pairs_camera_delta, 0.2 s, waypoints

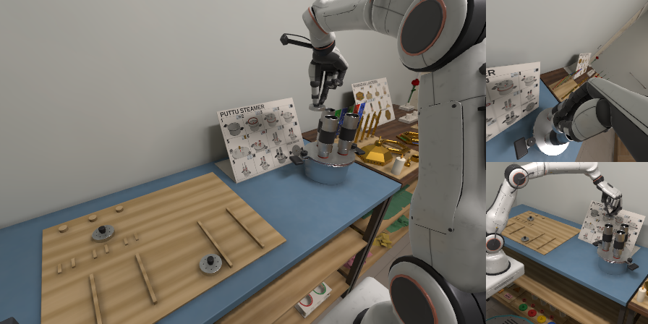R 276 -231 875, 3 86 51, 56 -43 70, 7, tips 21 52 176, 33 78 177, 9 82 178, -14 61 80, -31 59 72. Base. Camera 571, 2 -86 -50

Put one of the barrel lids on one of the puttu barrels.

position x=+35 y=-28 z=+22 rotation rx=+0.9 ry=+0.5 rz=-0.2 grip=-7 thumb thumb_x=+0 thumb_y=+11 thumb_z=-3 index index_x=-1 index_y=-3 index_z=-1 middle middle_x=+0 middle_y=-7 middle_z=-3 ring ring_x=+0 ring_y=+0 ring_z=+0 little little_x=+1 little_y=+0 little_z=+0 | base forward=+0 left=+0 turn_left=+0.0
